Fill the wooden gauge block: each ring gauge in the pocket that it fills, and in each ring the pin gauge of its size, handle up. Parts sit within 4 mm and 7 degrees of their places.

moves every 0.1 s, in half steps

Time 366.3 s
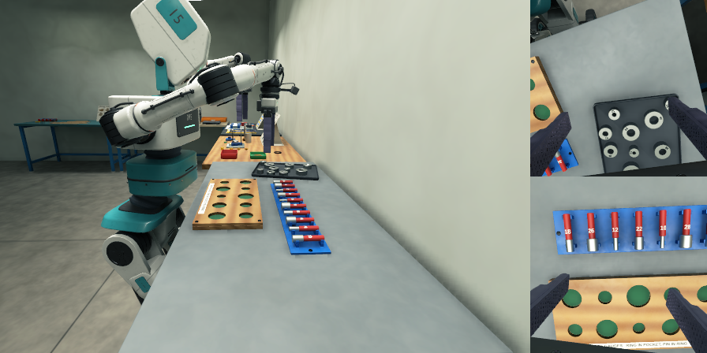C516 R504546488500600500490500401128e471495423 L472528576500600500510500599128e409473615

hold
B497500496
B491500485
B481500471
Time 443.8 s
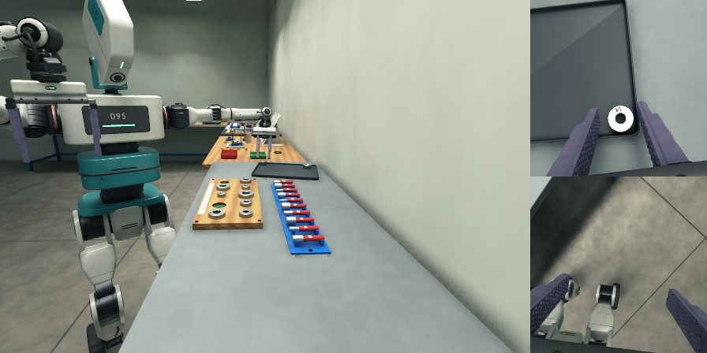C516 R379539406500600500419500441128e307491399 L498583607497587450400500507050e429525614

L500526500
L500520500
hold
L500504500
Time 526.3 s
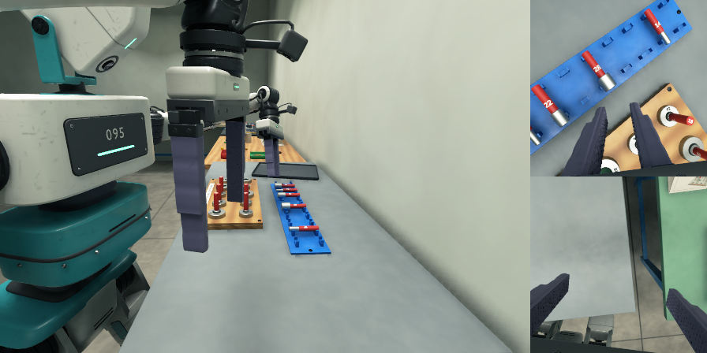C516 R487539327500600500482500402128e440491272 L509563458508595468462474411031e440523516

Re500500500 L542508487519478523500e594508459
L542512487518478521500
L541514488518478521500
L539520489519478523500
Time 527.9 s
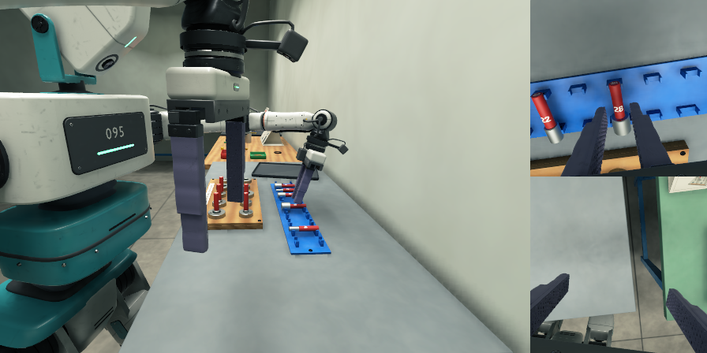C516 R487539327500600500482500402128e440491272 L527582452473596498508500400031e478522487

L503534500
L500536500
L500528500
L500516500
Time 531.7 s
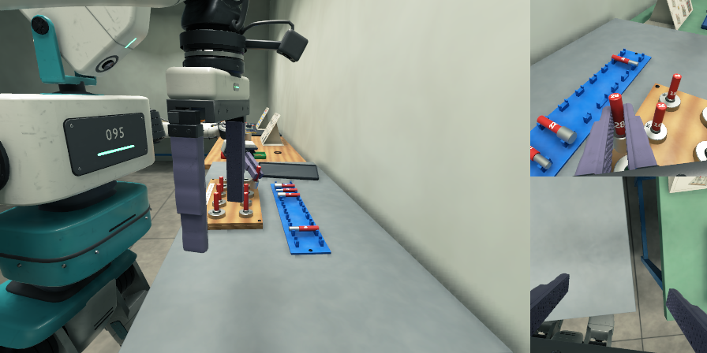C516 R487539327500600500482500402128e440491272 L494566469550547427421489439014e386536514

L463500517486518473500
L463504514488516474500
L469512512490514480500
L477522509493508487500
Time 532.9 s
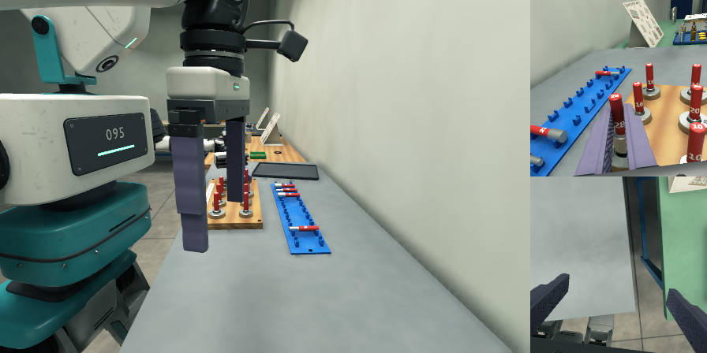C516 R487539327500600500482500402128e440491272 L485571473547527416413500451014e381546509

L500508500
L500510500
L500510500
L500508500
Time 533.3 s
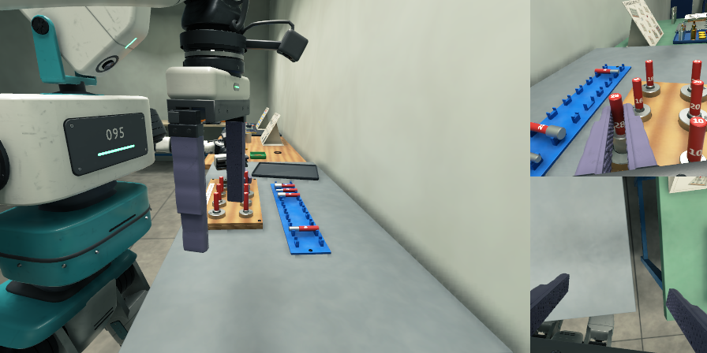C516 R487539327500600500482500402128e440491272 L485572473547527416413500451014e382546509

L500508500
L500508500
L500508500
L500508500
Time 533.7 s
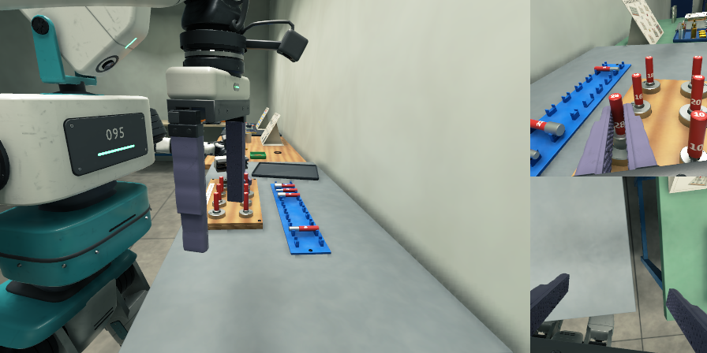C516 R487539327500600500482500402128e440491272 L485575473547527416413500451014e382547509

L500510500
L500510500
L500508500
L500508500
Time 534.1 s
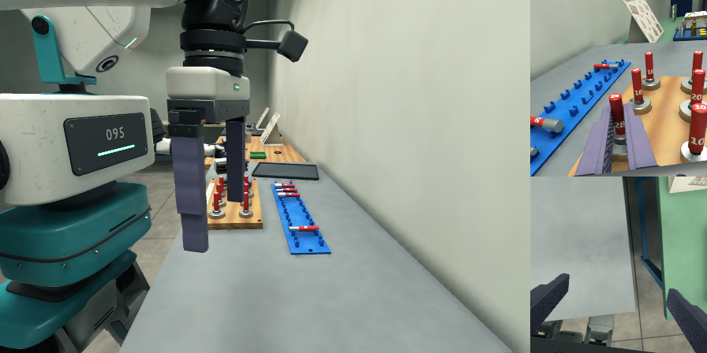C516 R487539327500600500482500402128e440491272 L485577473547527416413500451014e382547509

L500506500
hold
L500502500
hold
hold
L500504500500500500517
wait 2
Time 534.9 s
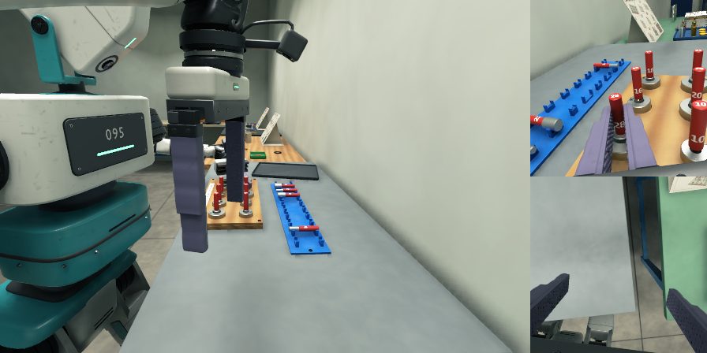C516 R487539327500600500482500402128e440491272 L485577473547527416413500451014e382547509

hold
L500502500
hold
L499488498e499502498
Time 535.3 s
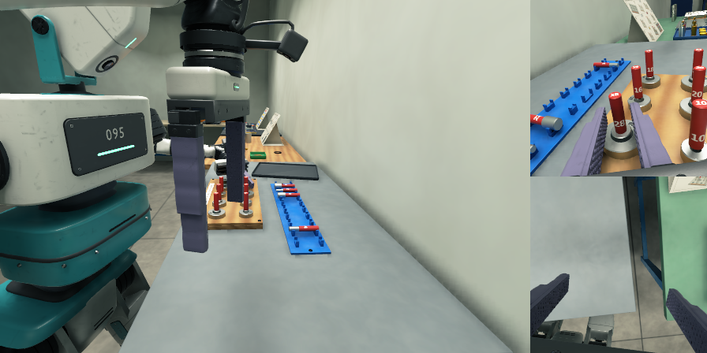C516 R487539327500600500482500402128e440491272 L485578473547527416413500451031e382547509

L500468500504500502500e496492501
L498452501512500506500e495474506
L498450501521500512500
L502452503523496518500
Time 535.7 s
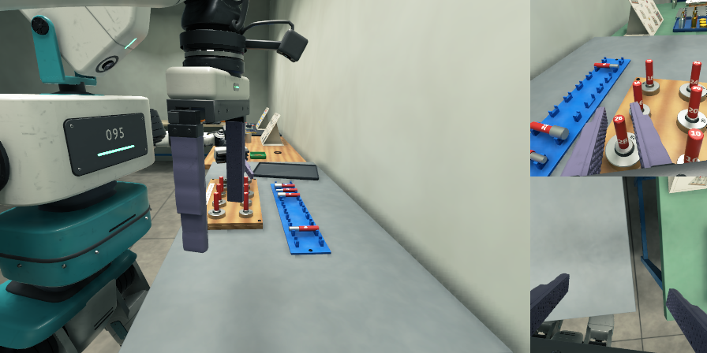C516 R487539327500600500482500402128e440491272 L485568473545540420413500451031e381542510

L508454504519490523500
L516458508516484525500
L525466511514480527500
L531476512514480527500
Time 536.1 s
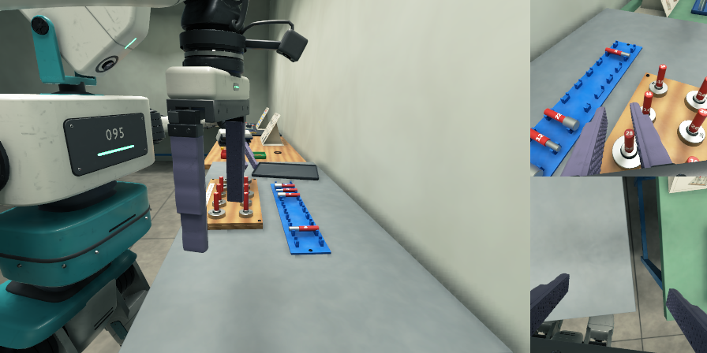C516 R487539327500600500482500402128e440491272 L489559475545558432421490440031e384530514

L538486515513480528500
L541492515513478528500
L542496517516478528500e560474518
L540500518516480528500
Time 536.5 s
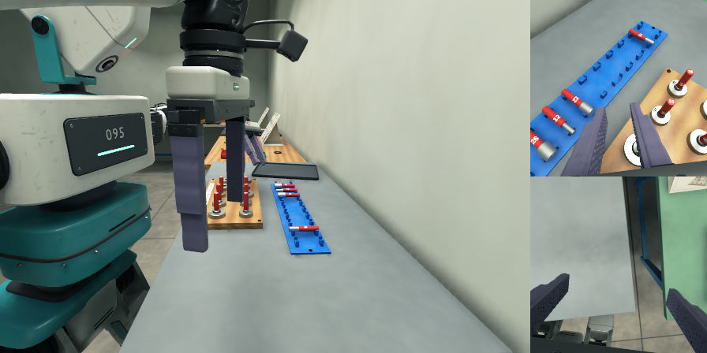C516 R487539327500600500482500402128e440491272 L498558479540575446434482427031e396522518

L540502518514480527500
L542506517516478528500
L541506515516478528500
L539508516516480528500
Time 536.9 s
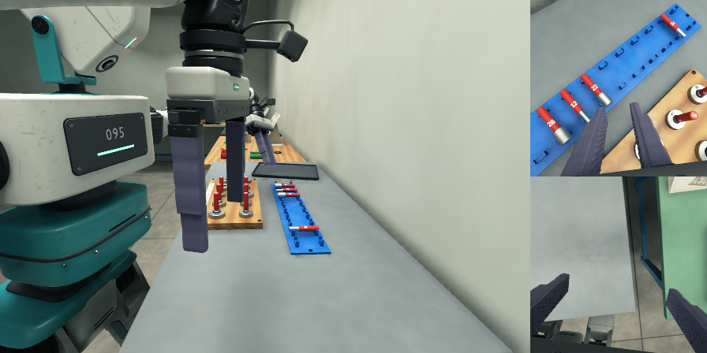C516 R487539327500600500482500402128e440491272 L507559482529587461451478415031e413519520

L537510517516480528500
L537512517516478528500
L536516516517478527500
L535518514516480525500
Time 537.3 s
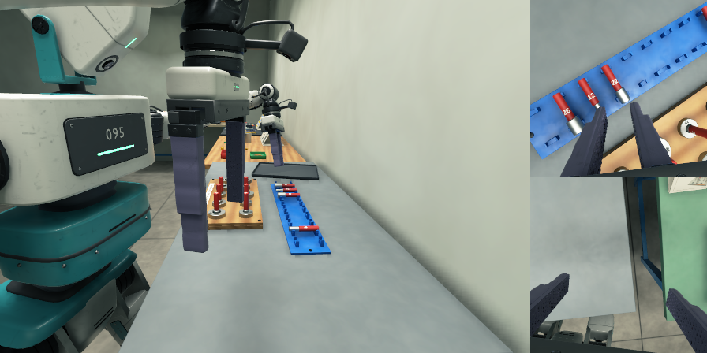C516 R487539327500600500482500402128e440491272 L515562486514596475470480407031e433522518

L533522515514480527500
L531526515516480528500
L527530513516480528500
L523532511517480527500
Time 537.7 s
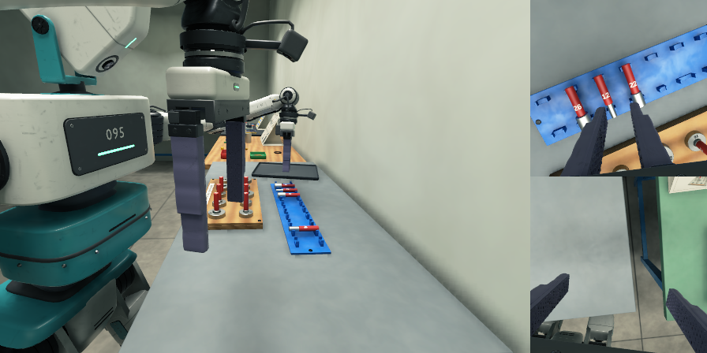C516 R487539327500600500482500402128e440491272 L521568489496599486488486402031e451524511

L518536511517480527500
L514540509517480527500
L507542507514482527500e555500460
L504542505512486521500e538496470
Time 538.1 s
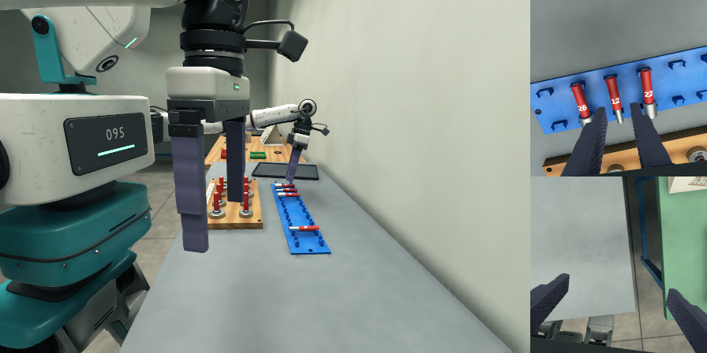C516 R487539327500600500482500402128e440491272 L524577491477597495504496400031e465526502

L502540503509490513500e520502480
L501530502505494506500e510504490
hold
L500502500
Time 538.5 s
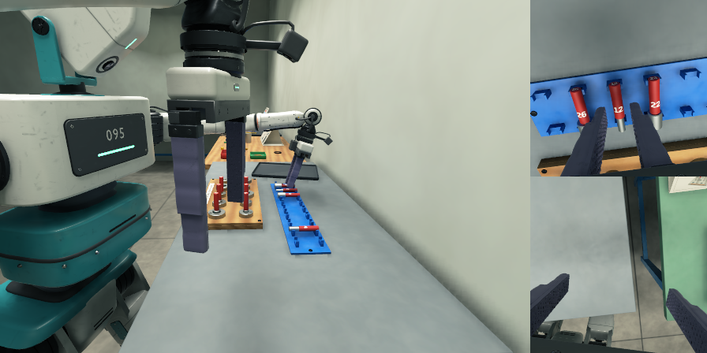C516 R487539327500600500482500402128e440491272 L524582491472596498508500400031e468526499

hold
hold
L500518500
L500534500
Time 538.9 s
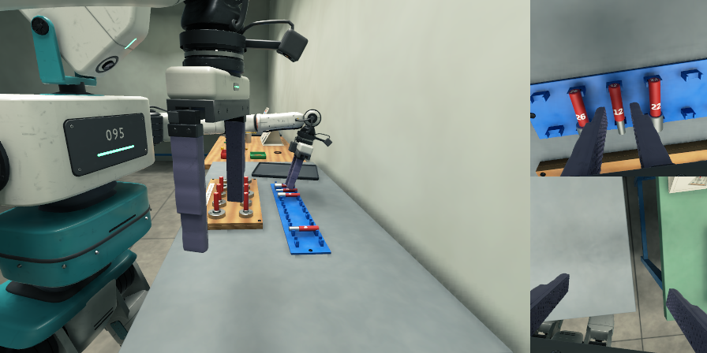C516 R487539327500600500482500402128e440491272 L524583491473596498508500400031e468526499

L501536502
L500528500
L500516500
hold
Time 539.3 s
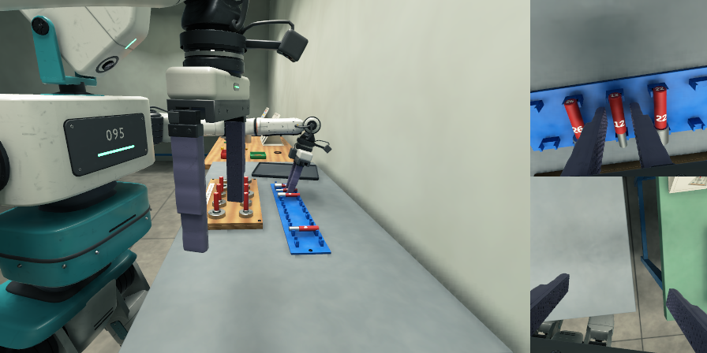C516 R487539327500600500482500402128e440491272 L524589491473596498508500400031e468528499

hold
L500500500500500500476
hold
hold
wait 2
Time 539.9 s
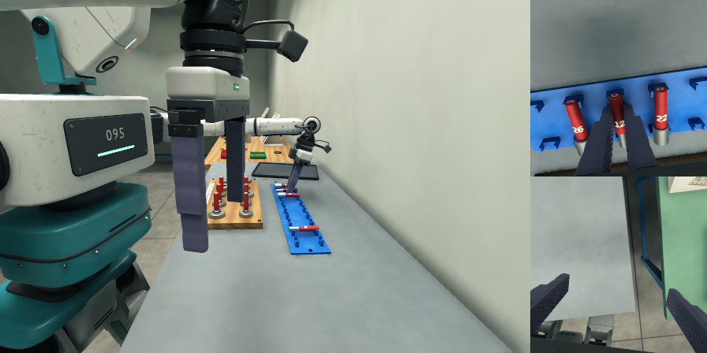C516 R487539327500600500482500402128e440491272 L524589491473596498508500400014e468528499

hold
L500496500
L502480499500502497500
L502462499498502494500
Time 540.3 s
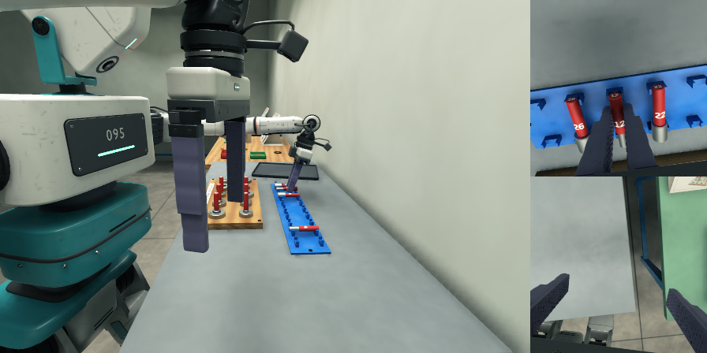C516 R487539327500600500482500402128e440491272 L524586491474597498507500400014e467528499

L499456498493506487500
L496460501489512481500
L493466500487516475500
L489470498484518472500
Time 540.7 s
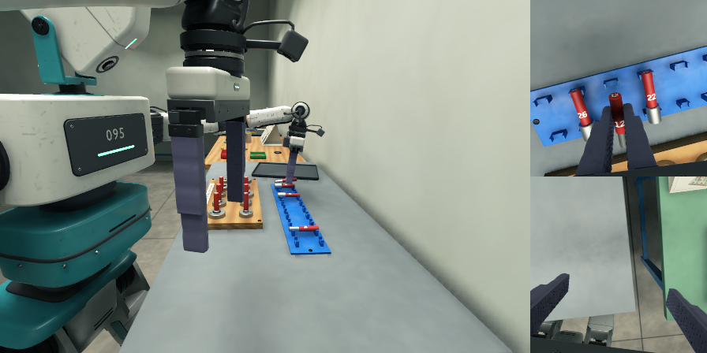C516 R487539327500600500482500402128e440491272 L523578491489599492497492400014e459525506

L483474500484518472500
L480476502483518473500
L477480502483518473500
L476482500483518470500
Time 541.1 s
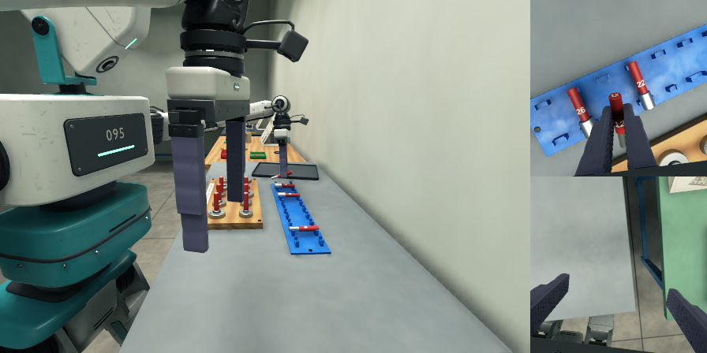C516 R487539327500600500482500402128e440491272 L518573491509598480480482404014e442524515

L474486502483518470500
L472486503483518470500
L470490502483518473500
L470490502483518473500
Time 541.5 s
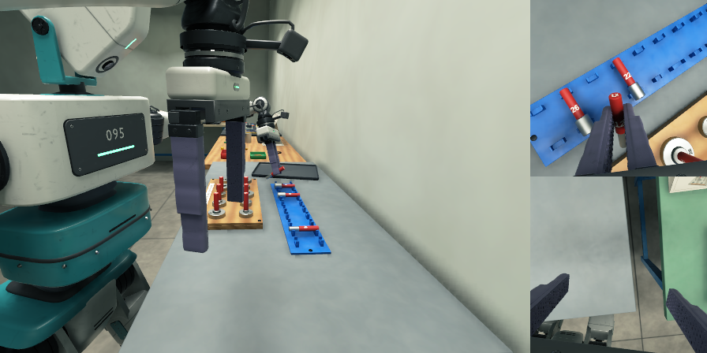C516 R487539327500600500482500402128e440491272 L512571492526590466463477410014e422520520

L471492501484518472500
L468492501483518470500
L468494501483518470500
L470494502484518472500e436516494
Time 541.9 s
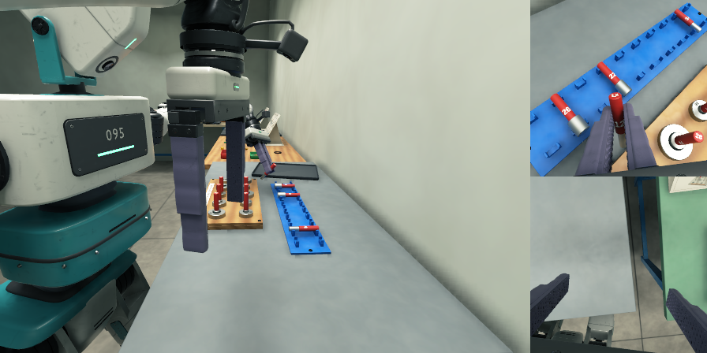C516 R487539327500600500482500402128e440491272 L506569492539579453448477418014e405519519

L468494501484520472500e444520491
L467494502484520472500e450522492
L465494503484518472500
L467492502485518469500
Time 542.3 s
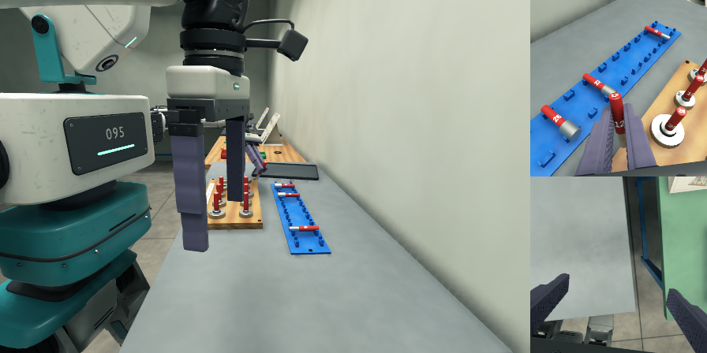C516 R487539327500600500482500402128e440491272 L498568492548561437431482430014e394524517

L464496501486518471500
L464494501484520472500
L465494503484520472500
L465498503484518472500
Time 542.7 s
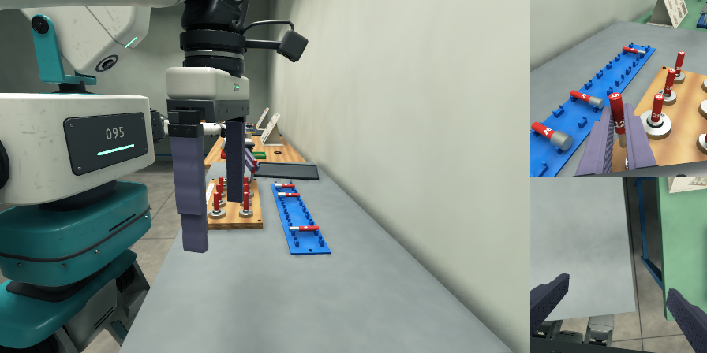C516 R487539327500600500482500402128e440491272 L491566493550542424419491442014e388531515

L464502501486518473500
L467508502488516477500
L477518502493510483500
L484524502496506491500
